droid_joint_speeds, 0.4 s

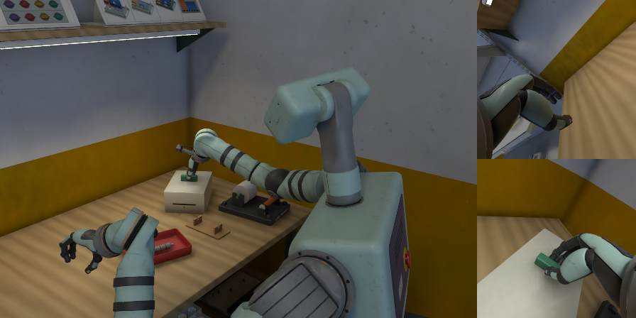R joints 62 46 -3 55 41 -91 95, 706 -509 900, 32 13 -94, 38 -92 0, 10, tips 14 29 104, 20 52 105, 2 51 103. L joints 50 26 -13 124 46 -118 73, 578 159 976, 42 0 -91, -91 -1 -42, 34, tips 13 -16 104, 18 -62 105, 4 -63 105. Torso joints 175. Base. Camera -41 738 1502, 38 -86 -35, -91 -41 1

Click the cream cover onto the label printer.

[0.04, 0.01, 0.02, 0.02, 0.02, -0.08, 0.00, 1.00, 0.000, 0.000, 0.000, 0.000, 0.000, 0.000, 0.000, 0.000, 0.000, 0.00, 0.00, 0.00, 0.00, 0.00, 0.00, 0.00, 0.58, 0.000, 0.000, 0.000, 0.000, 0.000, 0.000, 0.000, 0.000, 0.000, 0.000, 0.000, 0.000, 0.000]
